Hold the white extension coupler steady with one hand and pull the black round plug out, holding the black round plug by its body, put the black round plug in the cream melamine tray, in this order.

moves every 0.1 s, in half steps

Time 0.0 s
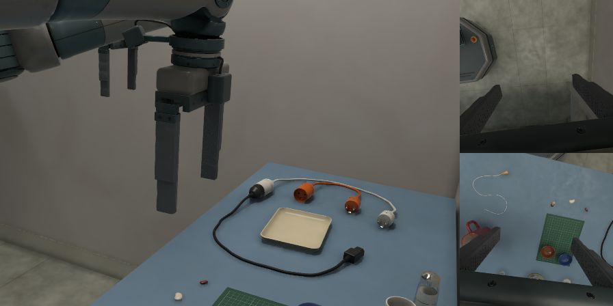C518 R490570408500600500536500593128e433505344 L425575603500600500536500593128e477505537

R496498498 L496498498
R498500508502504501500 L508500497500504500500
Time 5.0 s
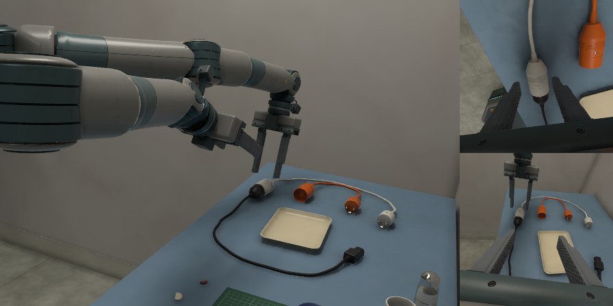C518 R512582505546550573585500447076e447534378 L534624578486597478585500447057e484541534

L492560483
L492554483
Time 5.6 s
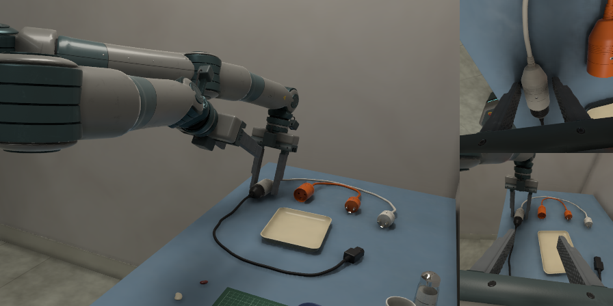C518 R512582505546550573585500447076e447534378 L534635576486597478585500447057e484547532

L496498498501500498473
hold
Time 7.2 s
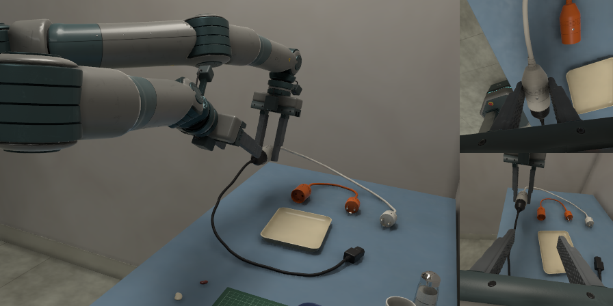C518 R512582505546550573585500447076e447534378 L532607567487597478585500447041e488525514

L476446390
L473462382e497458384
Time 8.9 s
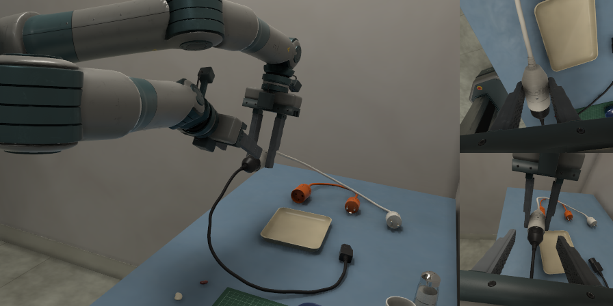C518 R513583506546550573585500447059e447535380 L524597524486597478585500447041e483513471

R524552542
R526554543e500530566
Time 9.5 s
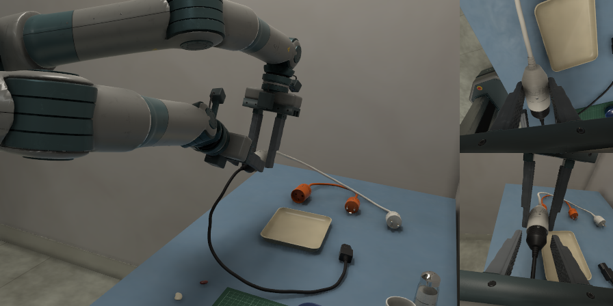C518 R518594515546550574585500447052e447541392 L524597524486597478585500447041e483512471

R501508507
hold
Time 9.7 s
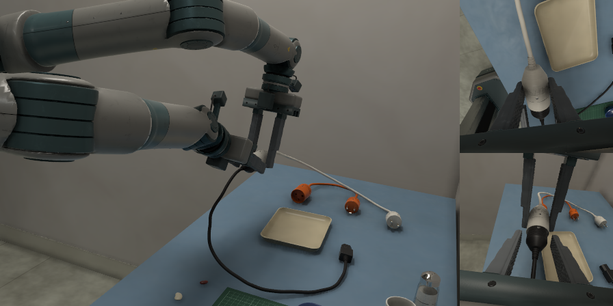C518 R519595516546550574585500447052e447541394 L524597524486597478585500447041e483512471

R496500498500502500473
hold
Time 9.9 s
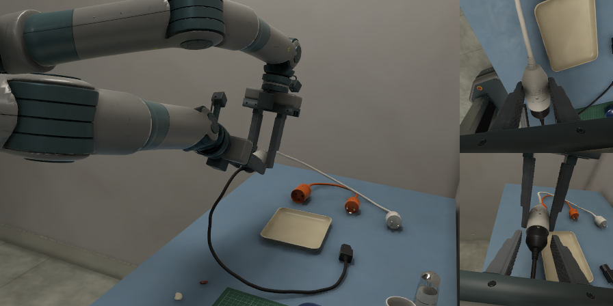C518 R519596516546550574585500447047e447542394 L524597524486597478585500447041e483512471

hold
hold
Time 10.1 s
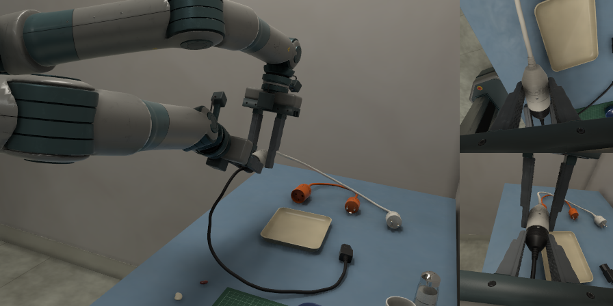C518 R519596516546550573585500447036e447542394 L524597524486597478584500447041e483512471

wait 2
R492498494500500500500
R488498488497500501500
R484498482
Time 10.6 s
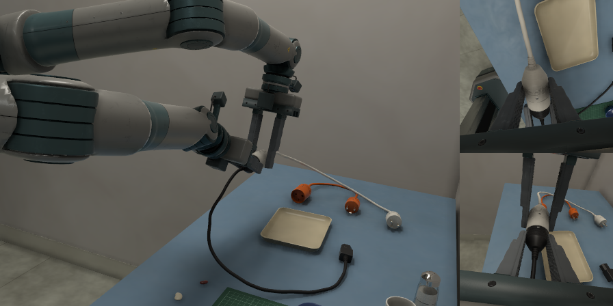C518 R519596516546550573585500447036e447542394 L524597524486597478584500447041e483512471

R483498479497500503500 L499496502
R481498476497500503500
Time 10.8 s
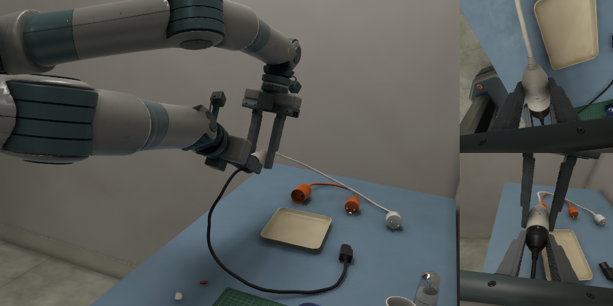C518 R518596515546550573584500446036e447542393 L523597523485596477584500446041e483512471

R479498475495500502500
R478498472
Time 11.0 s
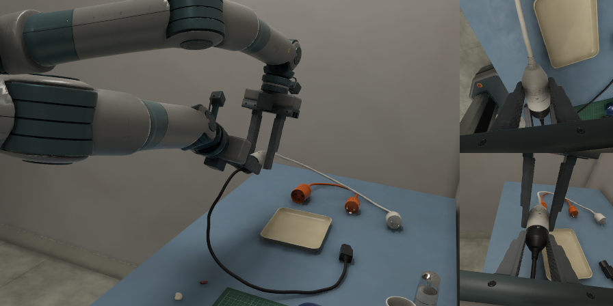C518 R518596514546551573584500446036e447542392 L523598522484596476584500446041e483512471

R475496469497498503500
R476496467
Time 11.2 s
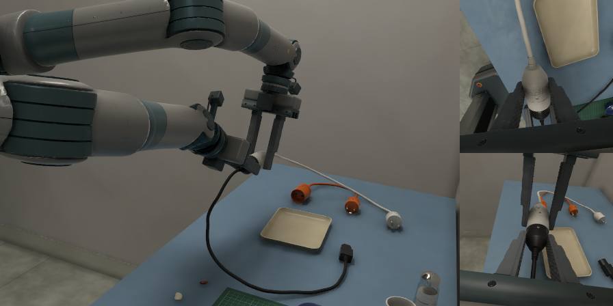C518 R517596513546551572584500446036e447542391 L523598522484596476584500446041e483512471

R476496467
R482498476
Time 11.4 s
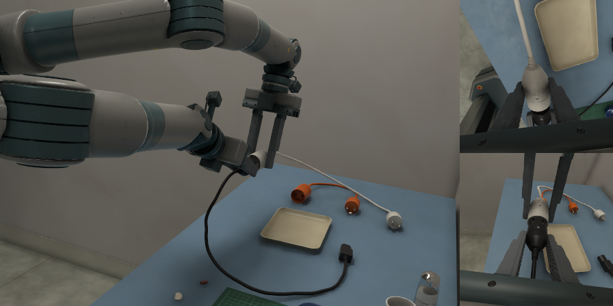C518 R515596510545552572585500447036e447541387 L524597524486597478585500447041e484512472

R489498490
hold
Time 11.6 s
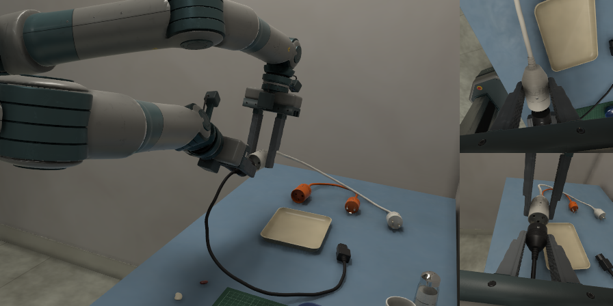C518 R515595509545553572585500447036e447541386 L524597524486597478585500447041e484512472

hold
hold
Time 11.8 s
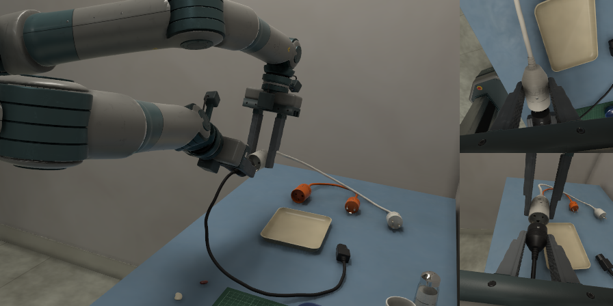C518 R514596509545553572585500447036e447541386 L524597524486597478585500447041e484512472

hold
L501498516
L504498539
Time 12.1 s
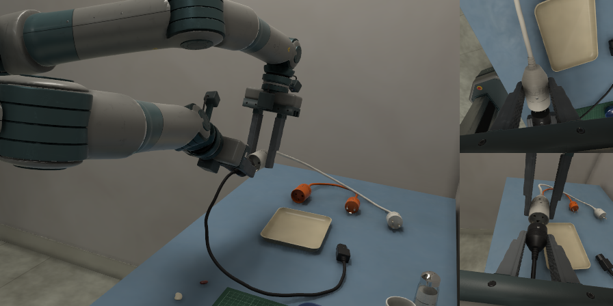C518 R514596509545553572585500447036e447541386 L524597524486597478585500447041e484512472

L511500571
L516500598
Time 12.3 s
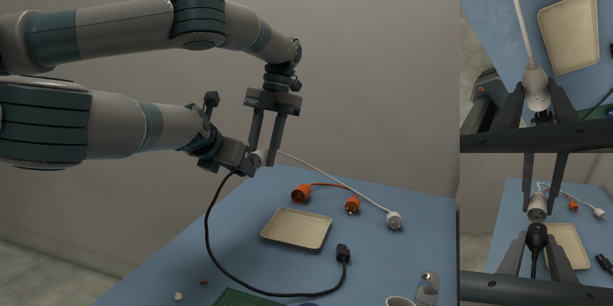C518 R514596509545553572585500447036e447541386 L525598529486597478585500447041e485513476

L519502615
L520502622
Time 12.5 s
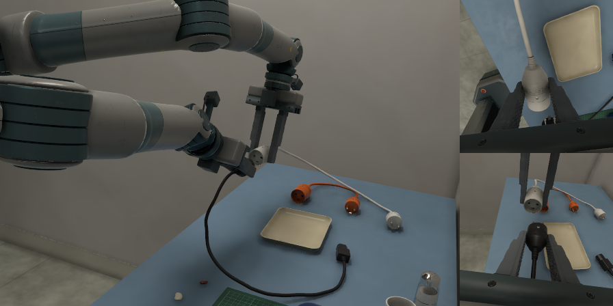C518 R514596509545553572585500447036e447541386 L527598537486596478585500447041e487514485

L520508624
L520516624
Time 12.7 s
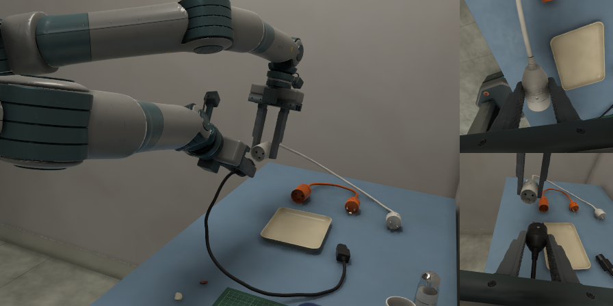C518 R514596509545553572585500447036e447541386 L528599547485596478585500447041e488516495

L519532621
L518548612
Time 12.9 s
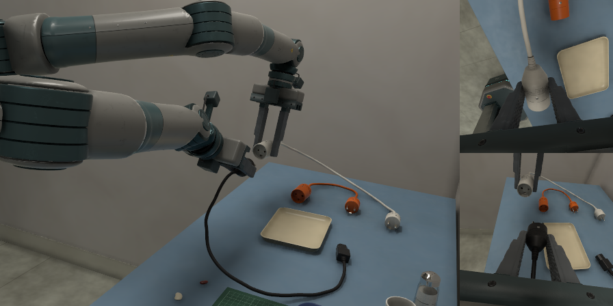C518 R514596509545553572585500447036e447541386 L530600555485596478585501447041e488520505

L514572597
L512590578
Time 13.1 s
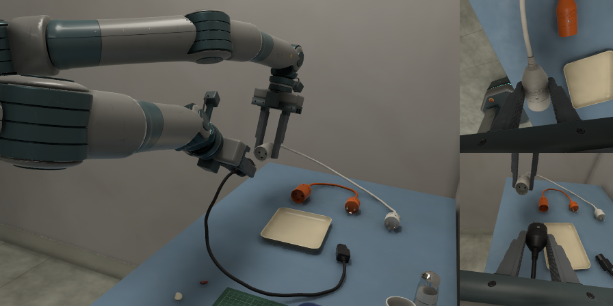C518 R514596509545553572585500447036e447541386 L532606565485596478584501446041e488525515

L509606557
L505614537
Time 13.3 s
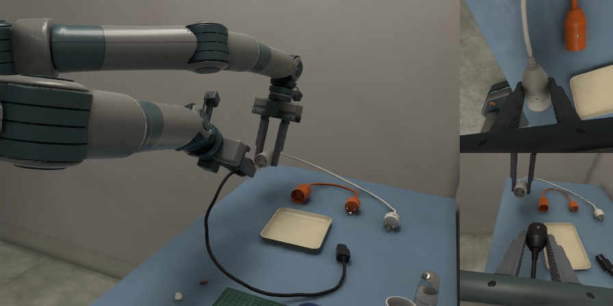C518 R514596509545553572585500447036e447541385 L533612570485596478584501447041e487532522

L503610526
L501600518
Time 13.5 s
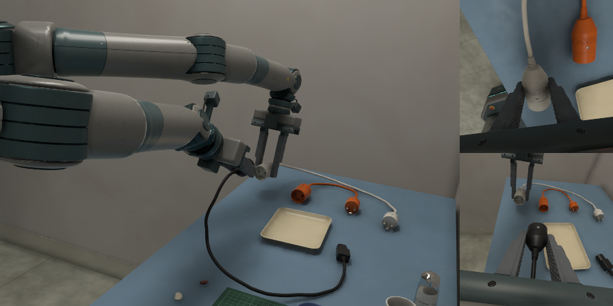C518 R514596509545553572585500447036e447541385 L533623573485596478584501446041e486538527

L500578513
L498556508
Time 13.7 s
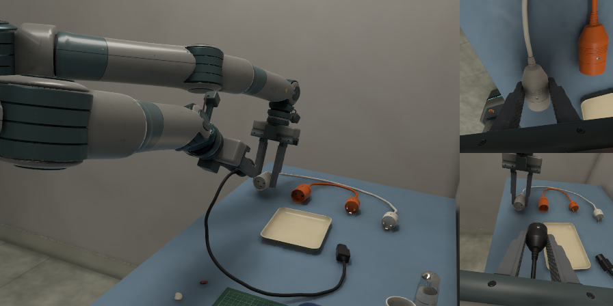C518 R514596509545553572585500447036e447541385 L534629574485596478584501446041e485544530

L497530505
hold
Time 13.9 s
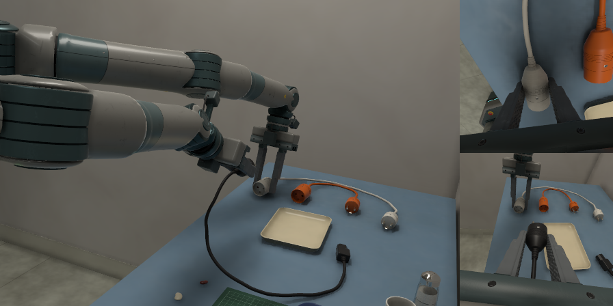C518 R514596509545553572585500447036e447541385 L534634575486597478585500447041e484547532

L496502500501500498500
hold
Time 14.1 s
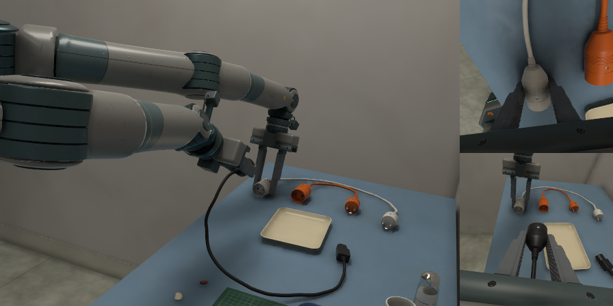C518 R514596509545553572585500447036e447541385 L534635576486597478585500447041e484547532

hold
hold
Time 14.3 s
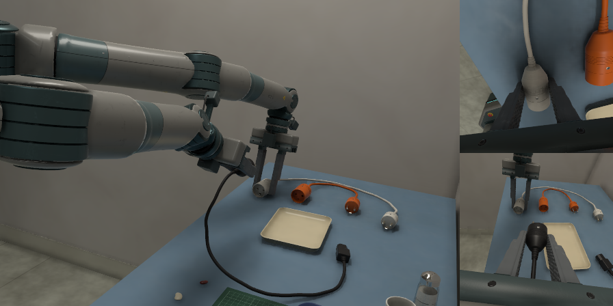C518 R514596509545553572585500447036e447541385 L534635576486597478585500447041e484547532

L496496498500500500529
hold
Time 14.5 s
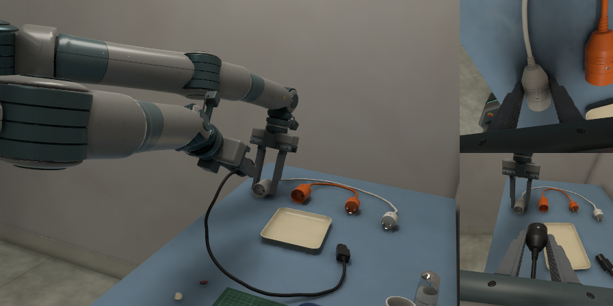C518 R514596509545553572585500447036e447541385 L534635576486597478585500447062e484547532

hold
hold
L495494496
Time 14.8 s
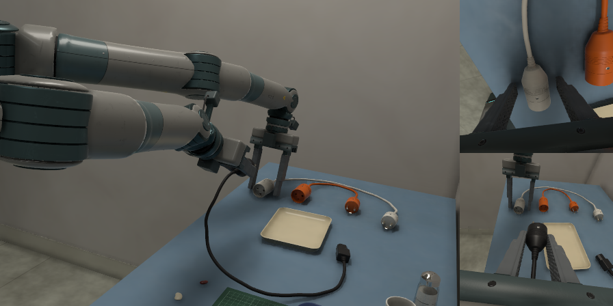C518 R514596509545553572585500447036e447541385 L534635576486597478585500447070e484547532

L494476493
L492452488
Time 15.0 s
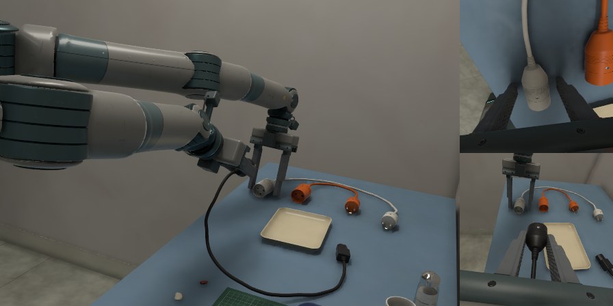C518 R514596509545553572585500447036e447541385 L534634576486597478585500447070e484547531

L491418481
L489388471
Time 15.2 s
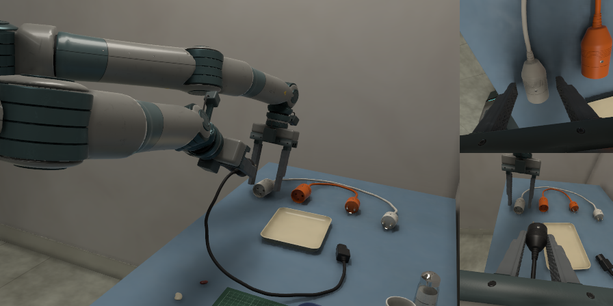C518 R515596509545553572585500447036e447541385 L534630575487597478585500447070e486543528

L485368460503500499500
L481362445
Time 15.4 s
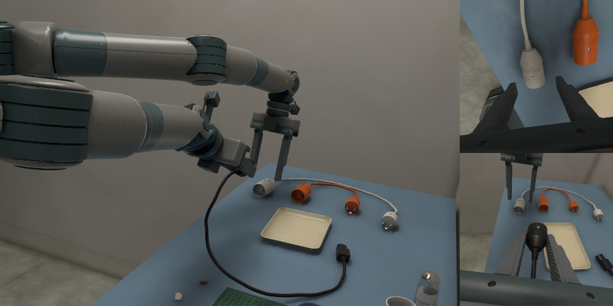C518 R515596509545553572585500447036e447541385 L533623573487597478585500447070e487535523

L476370427505500498500
L472384408508500497500
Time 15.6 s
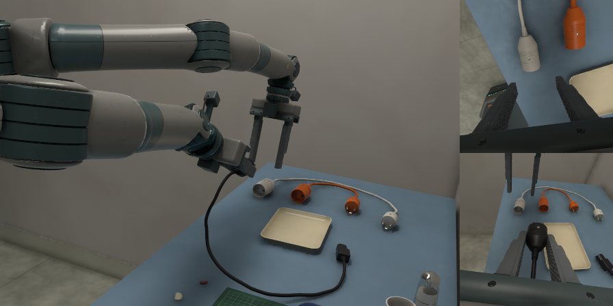C518 R514596509545553572585500447036e447541385 L532610567488597479585499447070e488527514

L467402390509500495500
L462416377511500494500e487424338
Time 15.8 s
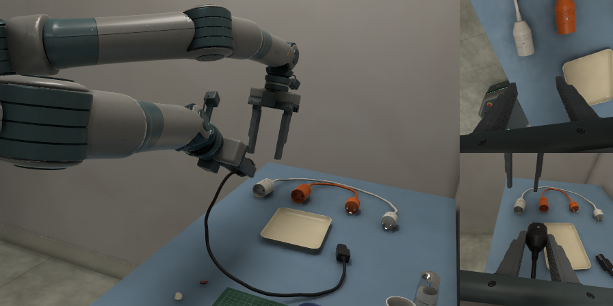C518 R514596509545553572585500447036e447541385 L530602559490598482585499447070e488520502

L461424371513500495500
L460430367513500495500
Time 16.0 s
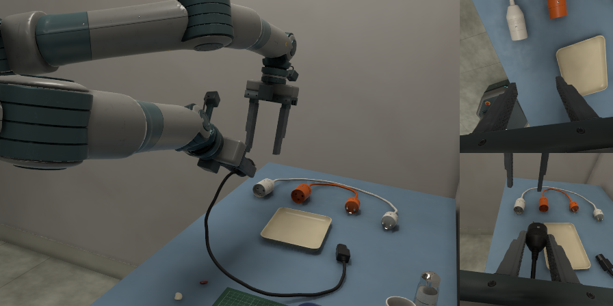C518 R514596509545553572585500447036e447541386 L528597552491598484585499447070e487513489

L459434366513500495500
L459440364514500493500
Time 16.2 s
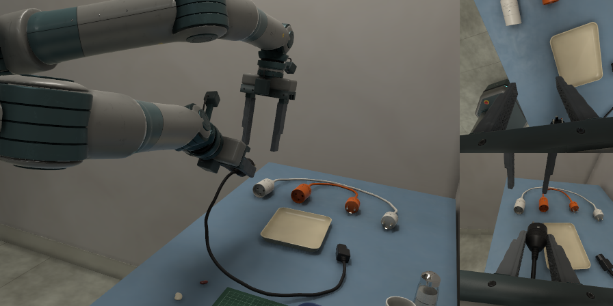C518 R514596509545553572585500447036e447541386 L524591539493599489585500447070e484509476

L461456365512502492500
L461474370512502492500
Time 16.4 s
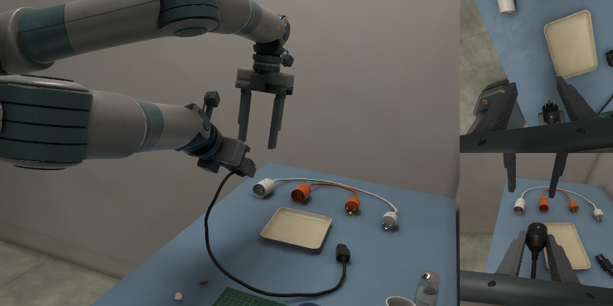C518 R514596509545553572585500447036e447541386 L521586529496600492585499447070e479506462

L466496392511500496500
L474510419508500497500
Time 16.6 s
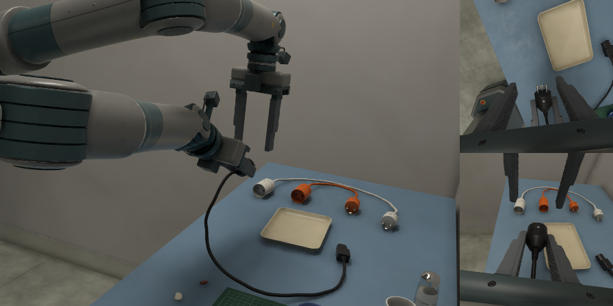C518 R514596509545553572585500447036e447541386 L519585519498600496585499447070e474506451

L483514450
hold
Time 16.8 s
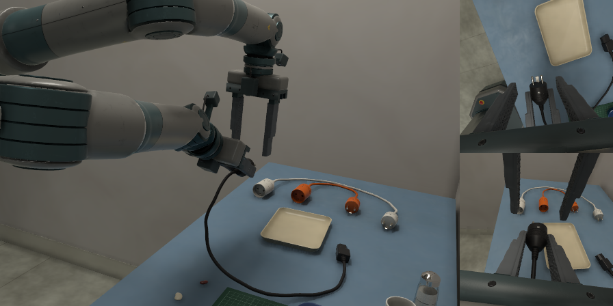C518 R514596509545553572585500447036e447541386 L518586515499600497585500447070e471507446

hold
hold
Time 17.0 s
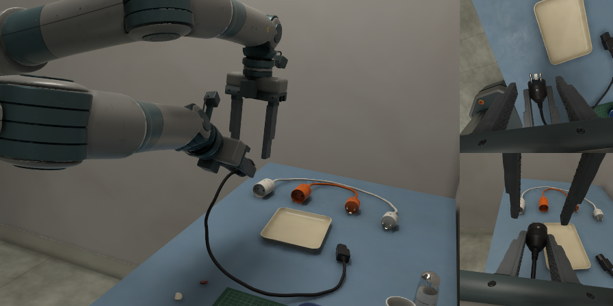C518 R514596509545553572585500447036e447541386 L517587513499600497585500447070e471508445

hold
hold
hold
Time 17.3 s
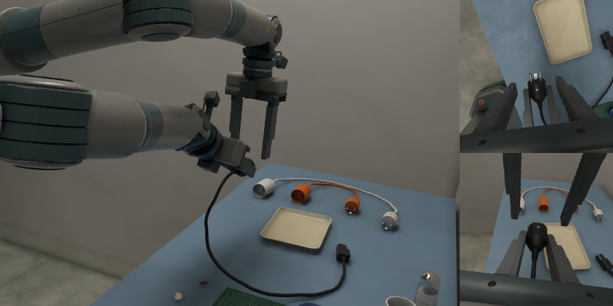C518 R514596509545553572585500447036e447541386 L517587513498600497585500447070e471508445

hold
L498498499
L500498500
hold
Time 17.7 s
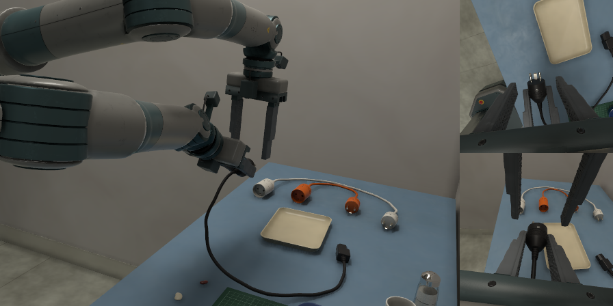C518 R514596509545553572585500447036e447541386 L517588513498600497585500447070e471508445

hold
hold
L496512498500500500482
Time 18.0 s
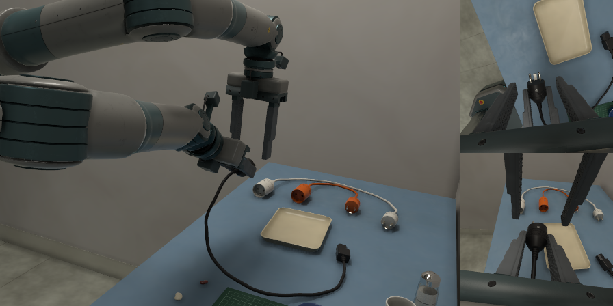C518 R514596509545553572585500447036e447541386 L517588513498600497585500447070e471508445

L496528500
L496542500
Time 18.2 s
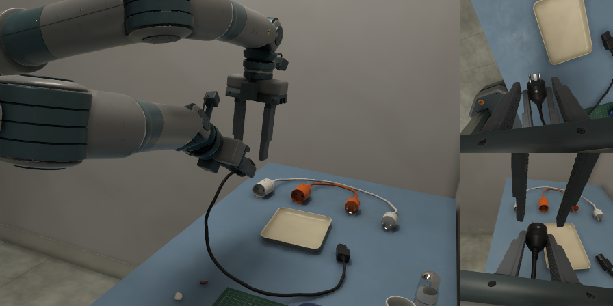C518 R514596509545553572585500447036e447541386 L517588513498600497585500447056e471509445

L496548498e508526502
L496544498
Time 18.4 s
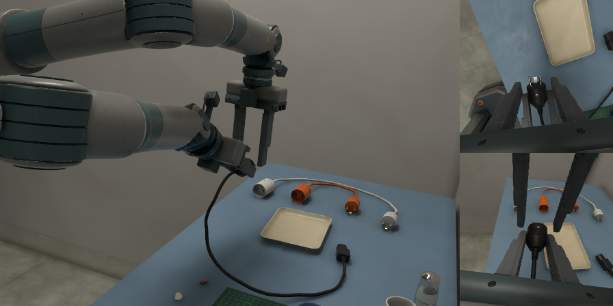C518 R514596509545553572585500447036e447541386 L517592513498600497585500447052e472511445

L495538497
L496524500
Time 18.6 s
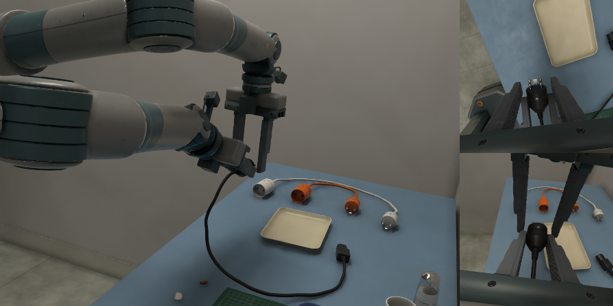C518 R514596509545553572585500447036e447541386 L517597513498600497585500447052e472512445

hold
hold
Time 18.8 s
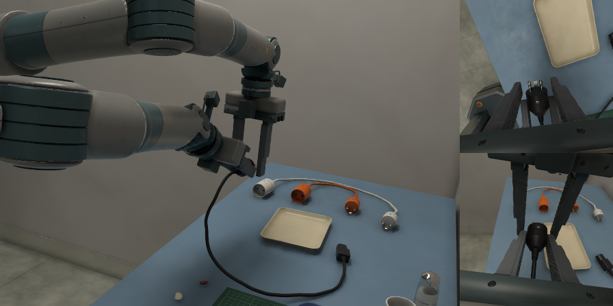C518 R514596509545553572585500447036e447541386 L517598513498600497585500447052e473513445

L496498498500500500473
hold
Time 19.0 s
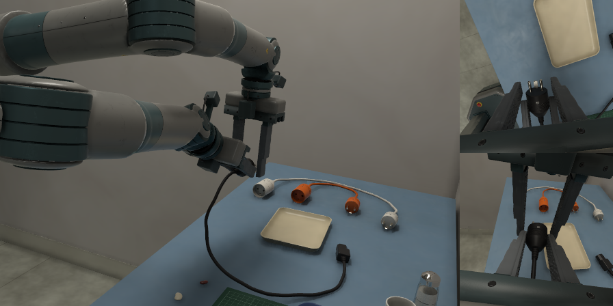C518 R514596509545553572585500447036e447541386 L517599513498600497585500447052e473513445

hold
hold
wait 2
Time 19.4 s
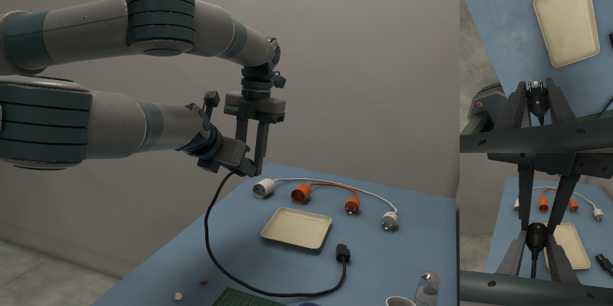C518 R514596509545553572585500447036e447541386 L517599513498600497585500447036e473513445

R496498498500500500539
hold
